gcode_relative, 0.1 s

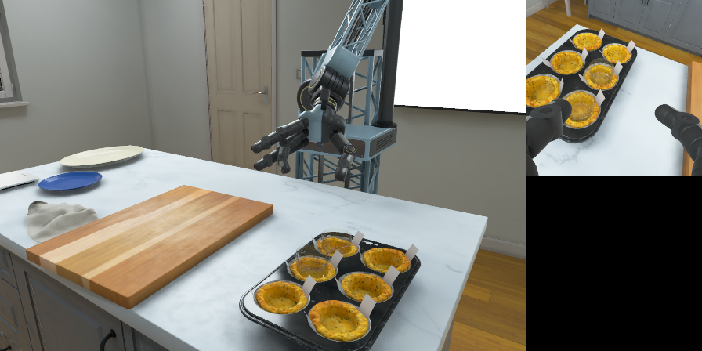R 632 279 189, 78 27 -56, 38 -92 8, 94, tips 0 -60 176, 30 125 157, 0 57 178, -30 125 157. Camera 1339 657 428, -77 -56 -30, -58 81 -1

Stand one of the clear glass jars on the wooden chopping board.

G91 G1 X1.6 Y15.1 Z-6.4 A-0.3 B2.7 C-2.8 S93.7
